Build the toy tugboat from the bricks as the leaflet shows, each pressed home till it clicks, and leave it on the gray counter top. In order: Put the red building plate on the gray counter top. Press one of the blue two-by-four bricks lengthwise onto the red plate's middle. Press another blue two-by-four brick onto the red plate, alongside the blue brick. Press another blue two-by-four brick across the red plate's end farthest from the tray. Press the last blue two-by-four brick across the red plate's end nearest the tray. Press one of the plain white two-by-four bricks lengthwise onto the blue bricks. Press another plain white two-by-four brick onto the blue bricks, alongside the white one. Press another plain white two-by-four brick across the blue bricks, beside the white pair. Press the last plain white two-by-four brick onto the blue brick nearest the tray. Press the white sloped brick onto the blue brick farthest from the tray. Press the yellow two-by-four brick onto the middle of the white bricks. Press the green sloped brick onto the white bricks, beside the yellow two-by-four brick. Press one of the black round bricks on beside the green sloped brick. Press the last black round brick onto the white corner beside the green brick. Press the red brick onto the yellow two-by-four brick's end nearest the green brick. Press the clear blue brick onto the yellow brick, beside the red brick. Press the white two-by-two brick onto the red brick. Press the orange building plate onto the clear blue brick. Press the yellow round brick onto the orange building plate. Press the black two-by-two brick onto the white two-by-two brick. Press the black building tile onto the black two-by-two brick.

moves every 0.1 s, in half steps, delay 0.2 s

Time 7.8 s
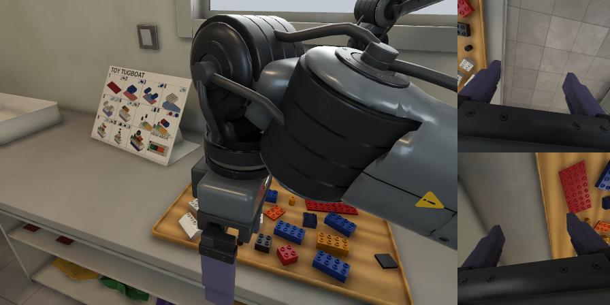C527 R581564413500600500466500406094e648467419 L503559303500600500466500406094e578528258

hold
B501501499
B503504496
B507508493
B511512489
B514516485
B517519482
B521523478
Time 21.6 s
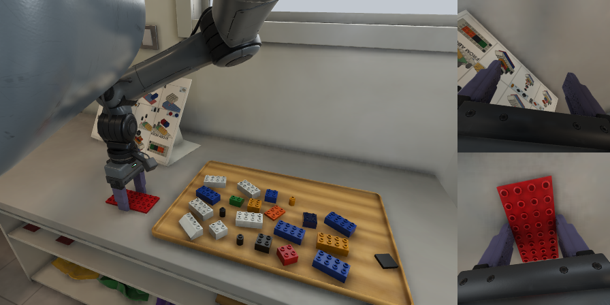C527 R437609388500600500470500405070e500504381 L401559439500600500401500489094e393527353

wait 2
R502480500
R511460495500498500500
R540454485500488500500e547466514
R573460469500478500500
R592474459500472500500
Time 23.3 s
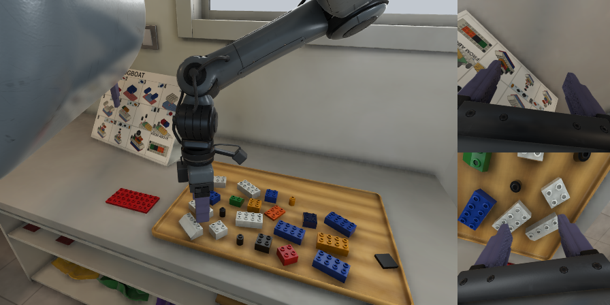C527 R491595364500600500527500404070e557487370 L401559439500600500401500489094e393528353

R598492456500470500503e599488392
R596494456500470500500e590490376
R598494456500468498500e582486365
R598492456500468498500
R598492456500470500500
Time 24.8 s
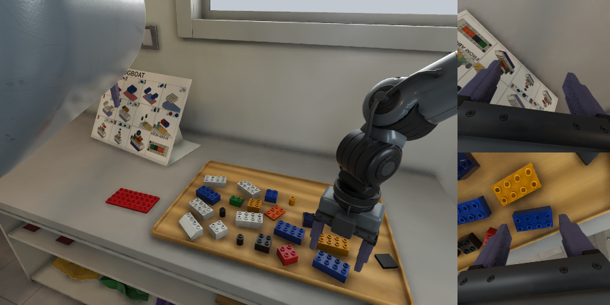C527 R554597336500600500582500443073e592473300 L401559439500600500401500489094e393528353

R500502500
R498516500500502498500
R498530500500504498500
R498532502500502500500
R500526500
R500516500
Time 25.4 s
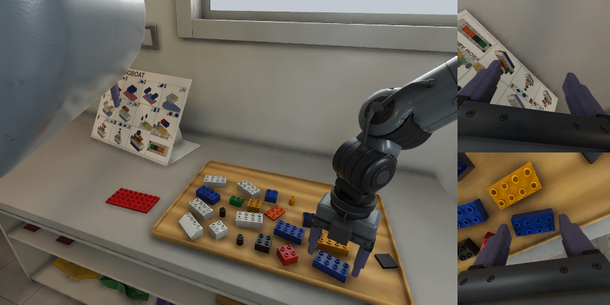C527 R553603336500600500581500441073e592475305 L401559439500600500401500489094e393528353

hold
hold
R500500500500500500477
R500500500
hold
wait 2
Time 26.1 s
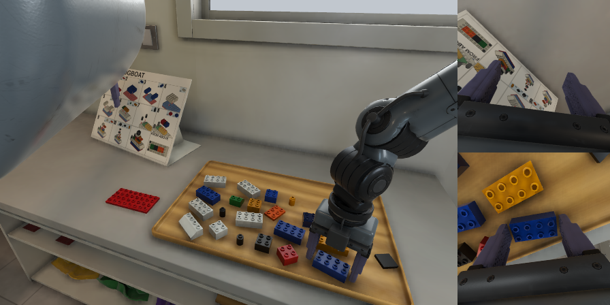C527 R553604336500600500581500441070e592475307 L401559439500600500401500489094e393528353

hold
hold
hold
R500480500
R496460501
R470452514500498500500
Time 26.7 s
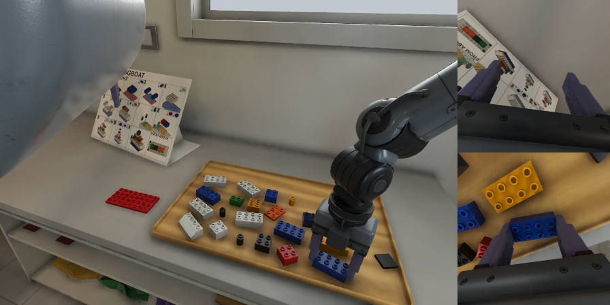C527 R553601336500600500581500441062e592475306 L401559439500600500401500489094e393528353

R440454531500496500500
R420468542500494500500
R412486545498492500500
R406496544498492500500
R405498546500492500500
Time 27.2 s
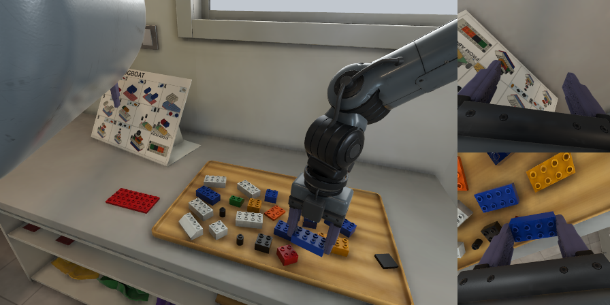C527 R534592345500600500584500446062e591478317 L401559439500600500401500489094e393528353

R405500546500492500500
R407500547500492500500
R407498547500494500500
R407498547500494500500
R407498547500492500500
